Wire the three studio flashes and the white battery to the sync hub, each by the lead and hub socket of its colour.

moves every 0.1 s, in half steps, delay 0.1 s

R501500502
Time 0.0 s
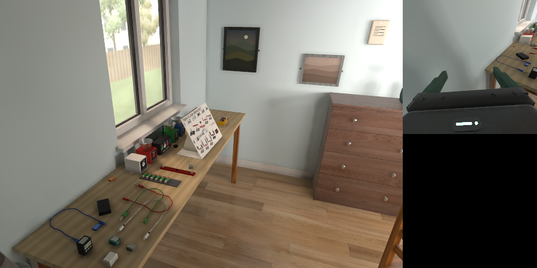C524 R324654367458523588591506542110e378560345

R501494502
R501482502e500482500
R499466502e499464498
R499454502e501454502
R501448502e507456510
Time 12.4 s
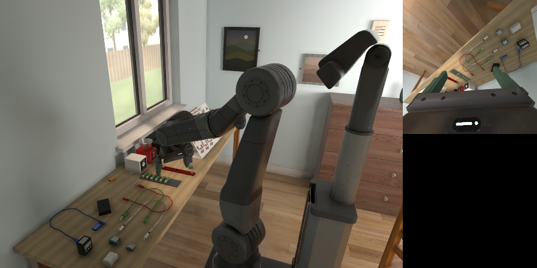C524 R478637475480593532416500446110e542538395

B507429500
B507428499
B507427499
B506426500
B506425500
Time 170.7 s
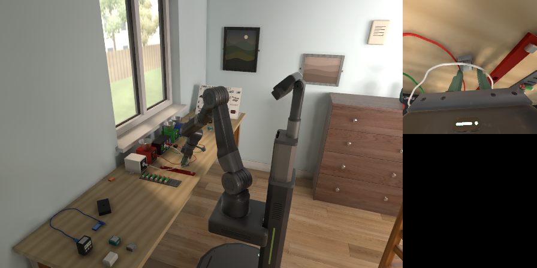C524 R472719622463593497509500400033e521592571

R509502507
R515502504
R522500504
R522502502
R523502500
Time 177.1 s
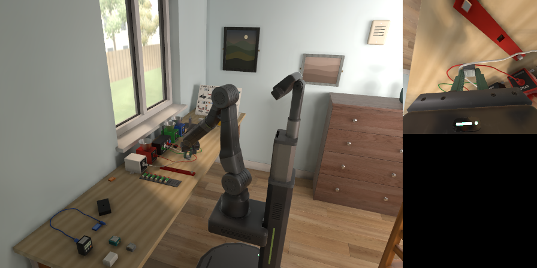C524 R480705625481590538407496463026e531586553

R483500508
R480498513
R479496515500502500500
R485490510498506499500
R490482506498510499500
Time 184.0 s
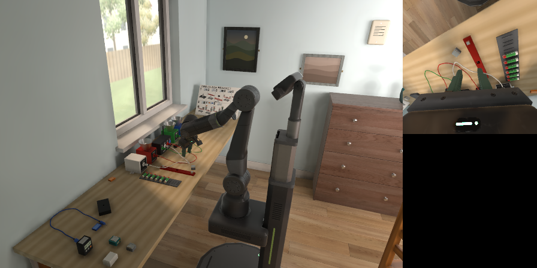C524 R481686598487595529439515423036e554584537

R485482479504464495500
R484484481504464495500
R484486481503464497500
R484484481503462497500
R484482481505462497500
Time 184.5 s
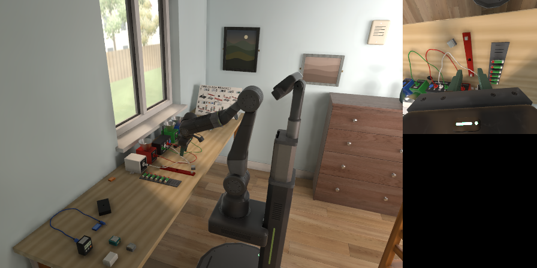C524 R476682592481595526469520407036e558584536

R484484481505464497500
R485484479505464497500
R484484481507464498500
R484484481506464500500
R484484481504466499503
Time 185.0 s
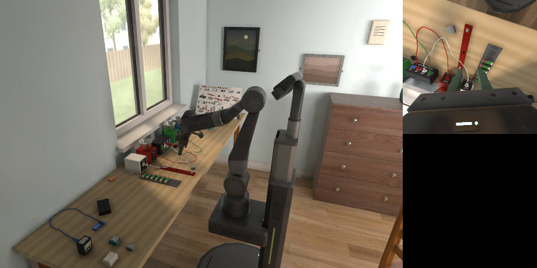C524 R472677587475594524503525403036e562584535

R488486484504472499500
R491490489505476497500
R494494492502484499500
R495496495500490500500
hold
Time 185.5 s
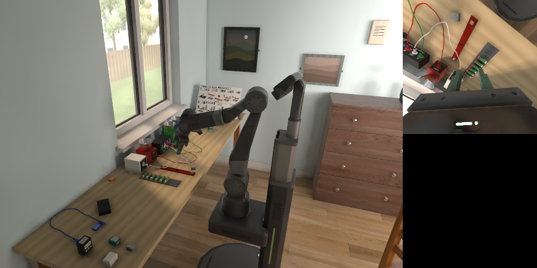C524 R469674583470593521527529408039e564585535

R498498499500498500500
hold
hold
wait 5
B501502500
B501510500
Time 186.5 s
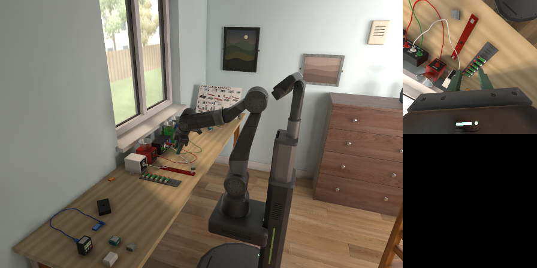C524 R469674583470593520529529409039e564585535

R498502499 B500523500
B500535500
B500545500
B500553500
B500559500
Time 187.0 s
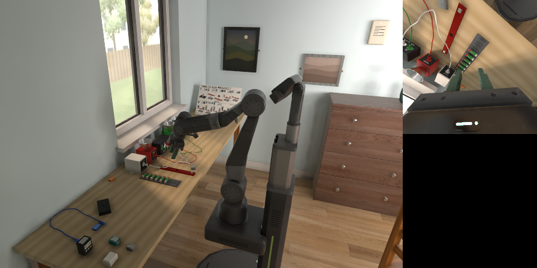C524 R463674568470593520529529409039e559585522

B500564500
B500566499
B501565499
B501562500
B500558500
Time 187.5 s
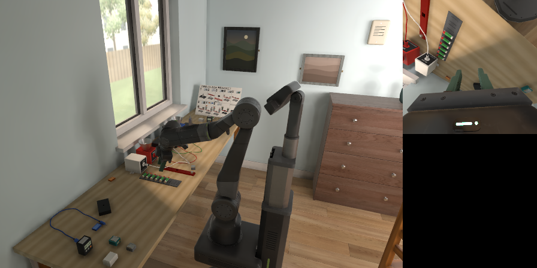C524 R452674535470593520529529409039e547585490

B500551500
B500542500
B500532500
B500521500
B500509500
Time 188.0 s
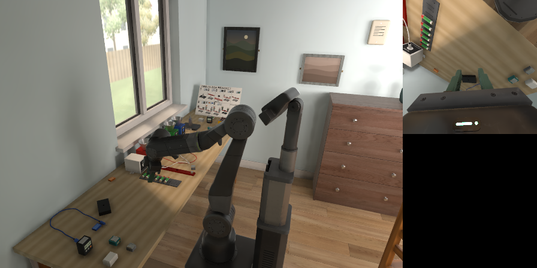C524 R444674513470593520529529409039e539585466

hold
hold
R495502496501496498500 B500501500
R488502492501490496500
R478504488502484494500
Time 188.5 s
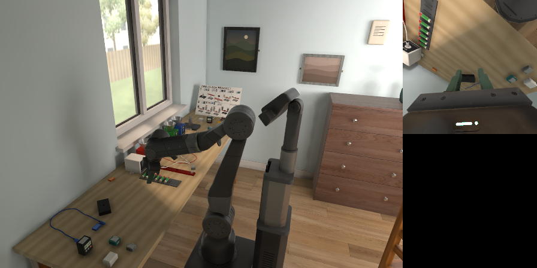C524 R443674512470593520531529409039e538584464

R475508487502480494500
R467510483500474492500
R461510477501470488500
R457510476501466488500
R457510476503466488500
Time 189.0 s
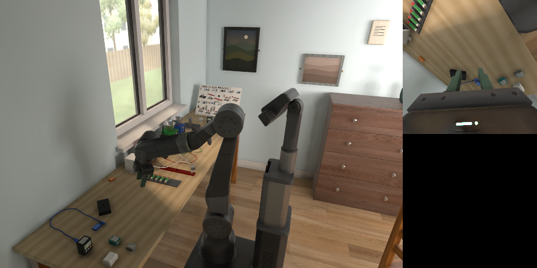C524 R434677507474596515553526419039e529584466

R457512476503466488500
R457512476501466488500
R457510476501464490500
R457510476501464490500
R457510476499464489500
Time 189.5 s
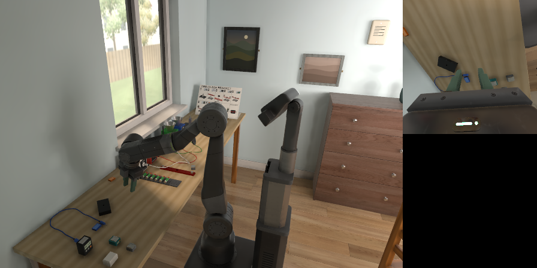C524 R422680500481598509579521442039e515584469

R457512476498466491500
R457512476498466493500
R459510476498464491500
R459510476498464491500
R457510476498464493500
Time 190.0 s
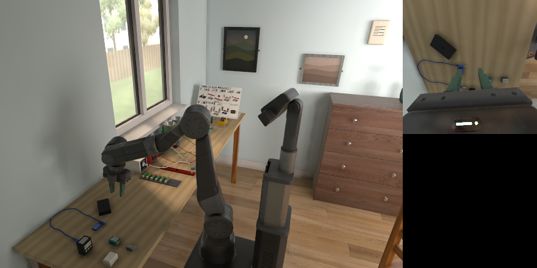C524 R411683493488599503595512471039e500586469

R457510476498464493500
R459510476496464493500
R459510476496464493500
R459510476495464495500
R457510476495464496500
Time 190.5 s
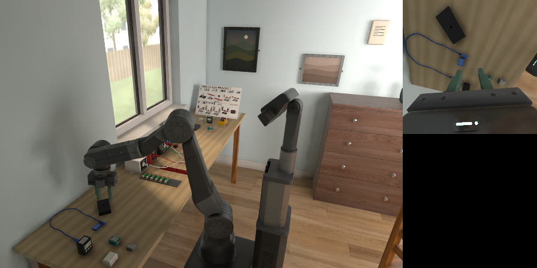C524 R399686487495600497600505504039e486590469

R459510476493464496500
R459508476493466496500
R459508476493466496500
R459510476493464496500
R459512476493464496500
